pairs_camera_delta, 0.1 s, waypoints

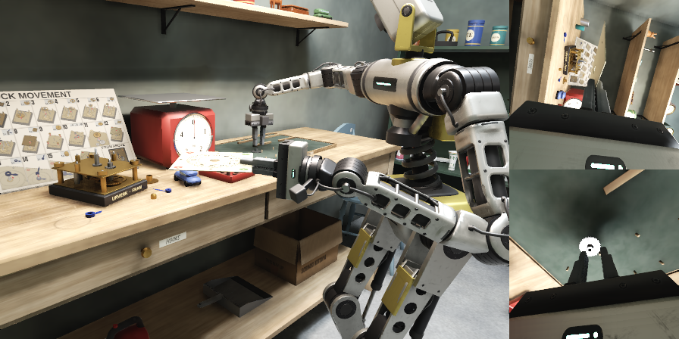R 16 -114 1565, -3 96 27, 82 -13 56, 24. L -16 -11 778, -93 -13 34, 3 -96 -27, 1. Base. Camera 370, 3 -96 -27

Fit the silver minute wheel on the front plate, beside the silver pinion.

R: position x=-9 y=+21 z=+1 rotation rx=+0.0 ry=+0.0 rz=-0.1 | L: position x=+0 y=+0 z=+0 rotation rx=+0.3 ry=+0.0 rz=-0.1 grip=-1 | base forward=+0 left=+0 turn_left=+0.0
